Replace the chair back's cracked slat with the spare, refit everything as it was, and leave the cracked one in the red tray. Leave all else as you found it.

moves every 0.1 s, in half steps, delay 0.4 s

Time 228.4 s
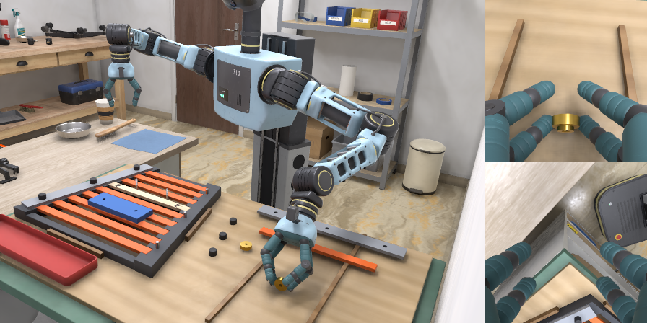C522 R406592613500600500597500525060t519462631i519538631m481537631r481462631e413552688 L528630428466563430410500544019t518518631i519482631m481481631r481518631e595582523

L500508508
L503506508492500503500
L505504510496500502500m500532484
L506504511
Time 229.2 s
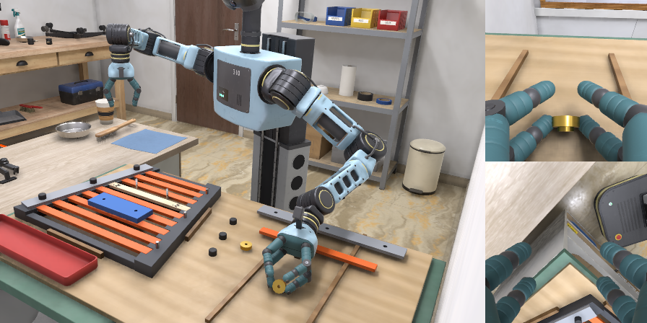C522 R406592613500600500597500525060t519462631i519538631m481537631r481462631e413552688 L527631429458534416411500545019t518518631i519482631m481481631r481518631e594601537

hold
hold
L503500506503500500500m500533483
L504500507504500498500
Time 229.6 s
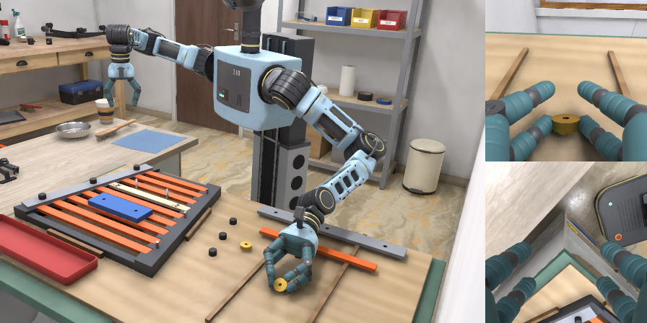C522 R406592613500600500597500525060t519462631i519538631m481537631r481462631e413552688 L528631431458534416411500545019t518518631i519482631m481482631r481518631e595602539

L503500508506500497500r500468483
L503502508506500497500m500533482
L504502507
hold
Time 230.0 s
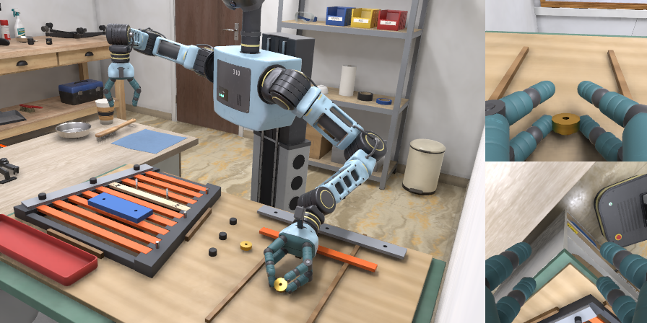C522 R406592613500600500597500525060t519462631i519538631m481537631r481462631e413552688 L528631431458535416411500545019t518518631i519482631m481482631r481518631e595601539

Lr500467483
hold
hold
L501498501t500508499i500491500m500525485r500475486
